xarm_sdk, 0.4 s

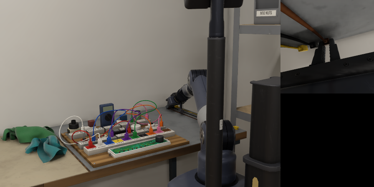R 780 -383 17, 82 -9 -57, 11 99 0, 13. Base. Camera -724 911 547, 79 -57 -22, -59 -81 -3
arm.set_servo_cartesian([779.8, -382.6, 17.1, -179.7, 55.2, 173.8])
arm.set_gripper_position(99)
base.move(0.0, 0.0, 0.0)

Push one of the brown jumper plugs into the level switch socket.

arm.set_servo_cartesian([758.4, -358.4, 68.9, -171.7, 53.5, 185.3])
arm.set_gripper_position(0)
